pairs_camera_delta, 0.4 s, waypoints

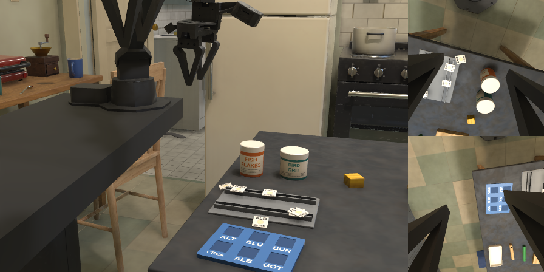R -80 -120 540, -2 95 31, 20 -30 93, 58. L -14 -113 868, -5 95 31, 29 -28 92, 66. Camera 338, 0 -96 -27

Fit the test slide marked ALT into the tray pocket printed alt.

R: position x=+77 y=-4 z=+43 rotation rx=+1.0 ry=-8.7 rz=-9.3 grip=-10 | L: position x=+6 y=-27 z=+68 rotation rx=-1.0 ry=-0.8 rz=-0.6
